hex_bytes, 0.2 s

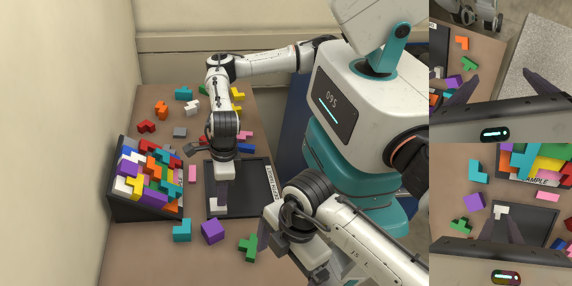R 24 712 564, -1 100 0, -8 0 100, 31. L 146 640 308, 0 100 0, 50 0 -87, 128. Base. Camera 778, 1 67 74, 100 -1 0

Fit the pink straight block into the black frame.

8DD9877DA8047F8818B37800800800800800800000800800800
